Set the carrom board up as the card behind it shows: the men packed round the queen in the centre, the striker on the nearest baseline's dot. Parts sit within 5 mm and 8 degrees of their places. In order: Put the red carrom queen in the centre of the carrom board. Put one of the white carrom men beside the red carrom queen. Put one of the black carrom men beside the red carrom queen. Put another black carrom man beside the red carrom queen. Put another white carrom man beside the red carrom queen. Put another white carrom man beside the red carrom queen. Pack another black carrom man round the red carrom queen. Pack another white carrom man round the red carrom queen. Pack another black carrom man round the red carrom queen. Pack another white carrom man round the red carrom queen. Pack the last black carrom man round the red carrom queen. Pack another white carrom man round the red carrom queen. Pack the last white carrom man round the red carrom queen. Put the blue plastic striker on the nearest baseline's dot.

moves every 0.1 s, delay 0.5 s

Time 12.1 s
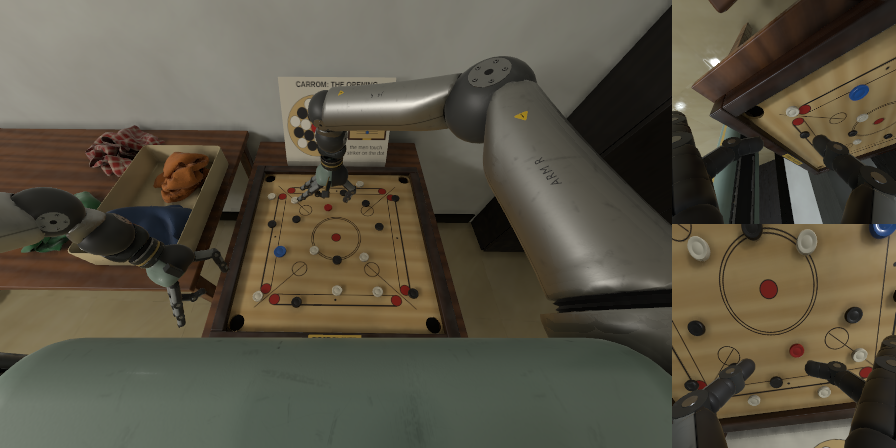C557 R499641368500600500401500511050t500462637i523603629m500529631r477603629e551540324 L425640295546588492552480583049t500538637i523398629m500472631r477397629e358536246 E500557

R498513505501502501500t500502497 L519507542499468505500t500498496
R499512505501502500500 L512502545497475506500t500495496
R498512505500502500500t500504498 L508499546496480507500
R498512505500503500500t500503500 L506498549495483507500t500496500
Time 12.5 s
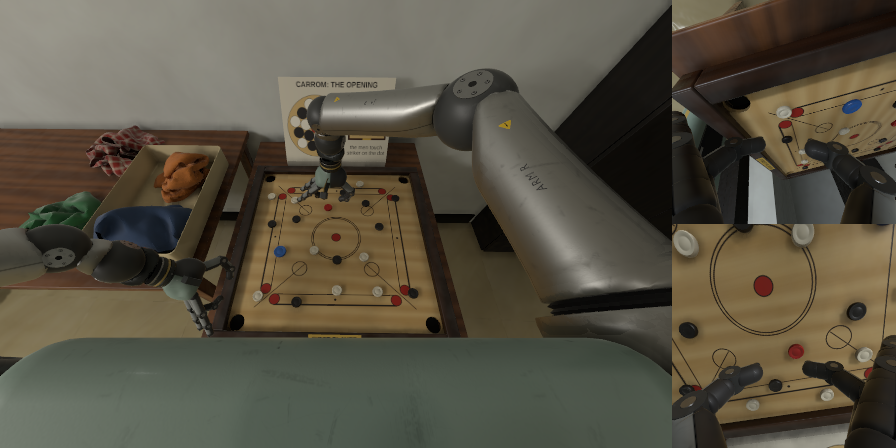C557 R498646371501600500401501515041t500468631i523603629m500526631r477603629e547544324 L434648297549587512513479597041t500533632i523397629m500474630r477397629e357540244 E500557

R498513505500503500500t500503500 L505498553494484508500
R499512505500503500500 L504498551494486508500e533522564
R499511504 L503498545494489507500e522493560
R499510504501502500500 L501497542494491506500e517478555
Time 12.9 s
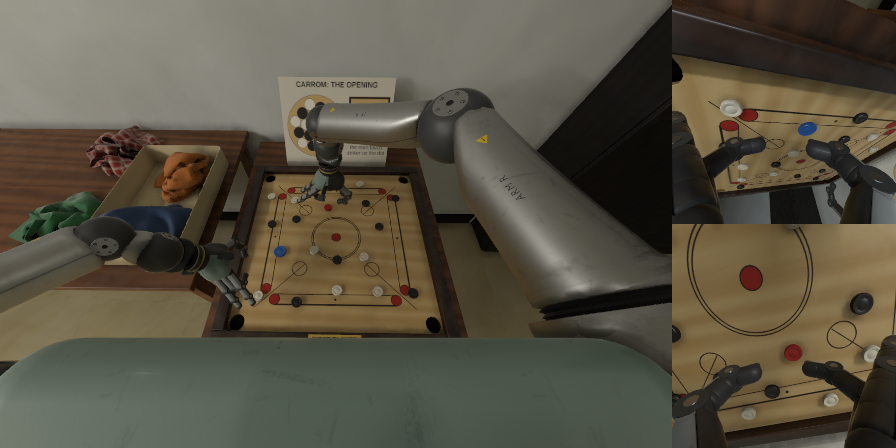C557 R497652373500600500402500519040t500469629i523603629m500526630r477603629e543550323 L439650317534590525475483595039t500531629i523397629m500474631r477397629e362577248 E500557

R498509503501503500500 L500497543494491506500e521473554
R499508503 L499498548493490507500e528471555
R499507502500501500500 L498498553492490507500e535469555
R500505501500501500500 L498498555492491506500e542469553
